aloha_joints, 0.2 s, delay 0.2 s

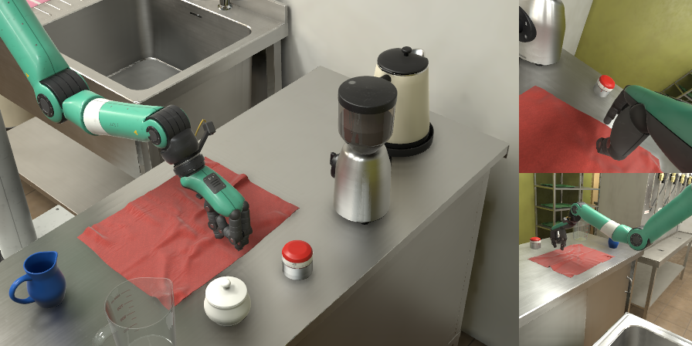R joints -1 36 72 0 -70 1, 844 31 938, 1 0 -100, 100 0 1, 19, tips 21 31 153, 23 86 155, 9 54 93. Camera 1729 -768 2027, -55 56 -61, 73 68 -4
[-0.015, 0.621, 1.252, -0.008, -1.215, 0.012, 0.16, 0.021, 0.031, 0.153, 0.023, 0.086, 0.155, 0.009, 0.054, 0.093]

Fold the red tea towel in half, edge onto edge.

[-0.015, 0.618, 1.245, -0.010, -1.203, 0.013, 0.17, 0.021, 0.030, 0.153, 0.023, 0.087, 0.155, 0.009, 0.054, 0.093]
